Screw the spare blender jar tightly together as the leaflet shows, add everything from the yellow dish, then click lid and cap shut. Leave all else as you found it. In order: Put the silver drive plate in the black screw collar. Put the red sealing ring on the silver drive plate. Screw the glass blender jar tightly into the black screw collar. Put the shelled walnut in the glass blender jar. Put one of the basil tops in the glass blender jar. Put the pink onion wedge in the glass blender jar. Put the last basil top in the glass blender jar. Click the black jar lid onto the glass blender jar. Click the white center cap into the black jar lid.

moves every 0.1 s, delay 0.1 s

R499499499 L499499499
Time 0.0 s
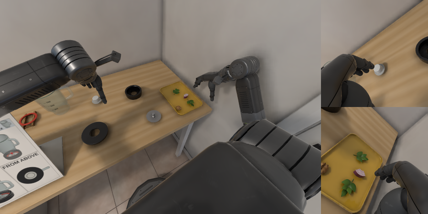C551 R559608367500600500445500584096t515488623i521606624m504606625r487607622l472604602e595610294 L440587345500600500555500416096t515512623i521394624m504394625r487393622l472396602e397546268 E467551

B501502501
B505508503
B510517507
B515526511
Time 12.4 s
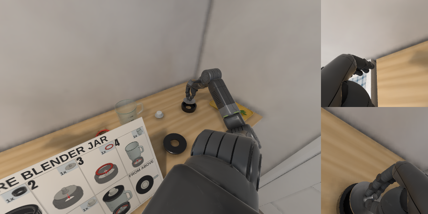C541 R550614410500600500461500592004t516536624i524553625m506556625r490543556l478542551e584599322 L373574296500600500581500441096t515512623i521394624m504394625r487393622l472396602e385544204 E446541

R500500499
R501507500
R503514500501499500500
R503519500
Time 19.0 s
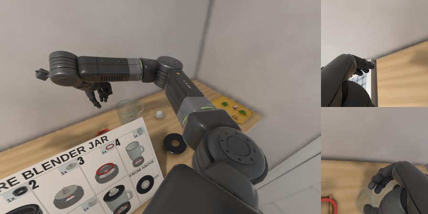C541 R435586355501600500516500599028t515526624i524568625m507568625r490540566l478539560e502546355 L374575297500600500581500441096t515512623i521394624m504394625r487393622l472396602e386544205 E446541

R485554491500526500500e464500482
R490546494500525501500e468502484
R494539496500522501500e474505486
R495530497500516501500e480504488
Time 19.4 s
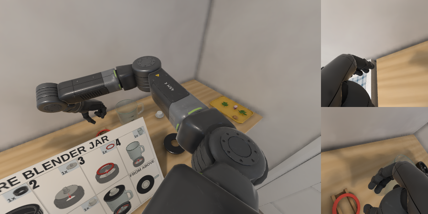C541 R428607352500600500551500586028t515526624i524568625m507568625r490540566l478539560e489546348 L374574297500600500581500441096t515512623i521394624m504394625r487393622l472396602e386544205 E446541

R497519498500509500500e488503492
Re494502496
R501501499
hold
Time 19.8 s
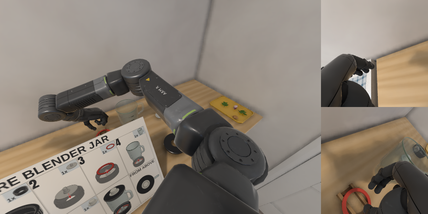C541 R427613351500600500560500580028t515526624i524568625m507568625r490540566l478539560e486546346 L374574296500600500581500441096t515512623i521394624m504394625r487393622l472396602e386543205 E446541

hold
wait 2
R502499500
hold
hold
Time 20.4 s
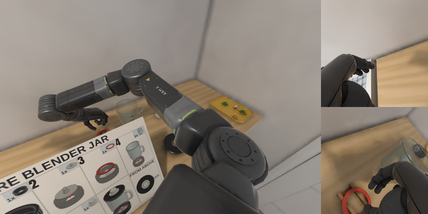C541 R427614351500600500560500580028t515526624i524568625m507568625r490540566l478539560e486546346 L374574296500600500581500441096t515512623i521394624m504394625r487393622l472396602e386543205 E446541

hold
R501501499t500494500i500506500m500506500
R501503499t500488500i500511500m500512500
R501505499t500484500i500516500m500516500
R502506499t500482500i500517500m500517500
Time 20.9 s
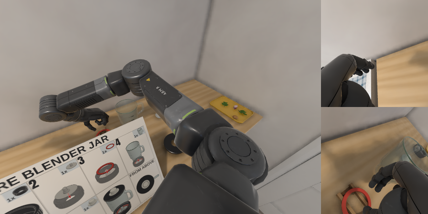C541 R427615351500600500560500580044t515518624i524577626m507577625r490540566l478539560e486547346 L374574296500600500581500441096t515512623i521394624m504394625r487393622l472396602e386543205 E446541

R502508498t500482500i500517500m500517500
R502509498t500484500i500513500m500515500
R501510499i500509500
R501510499
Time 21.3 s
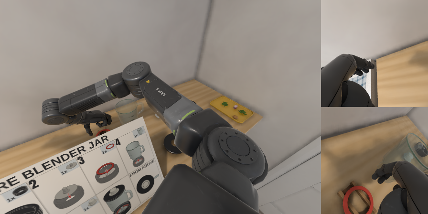C541 R428618351500600500560500580088t515495624i524598626m507598626r490540566l478539560e486549346 L374574296500600500581500441096t515512623i521394624m504394625r487393622l472396602e386543205 E446541

R501510499500500501500
R501509499e498504499
R501509500e497501498
R501509499e497503498
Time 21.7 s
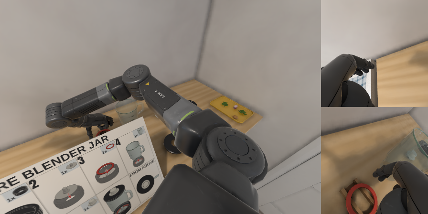C541 R428623351500600500560500580092t515493624i524601626m507600626r490540566l478539560e485551346 L374574296500600500581500441096t515512623i521394624m504394625r487393622l472396602e386543205 E446541

R501512499
R501516499
R501515500
R501511500
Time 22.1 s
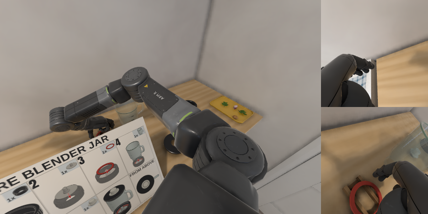C541 R428629351500600500560500580092t515493624i524601626m507600626r490540566l478539560e485554345 L374574296500600500581500441096t515512623i521394624m504394625r487393622l472396602e386543205 E446541

R501505500
hold
R501499499
hold
Rt500504501i500498500m500498500
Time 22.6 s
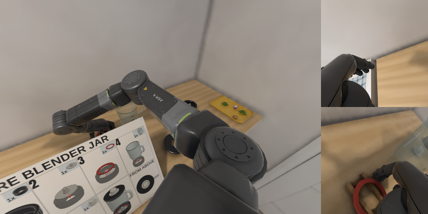C541 R428631351500600500560500580092t515493624i524601626m507600626r490540566l478539560e484556345 L374574296500600500581500441096t515512623i521394624m504394625r487393622l472396602e386543205 E446541

Rt500510501i500493500m500492500
Rt500511500i500489500m500489500
Rt499500500i500501500m499500500
Rt500504500i499500500m500498500r500500499l500500499
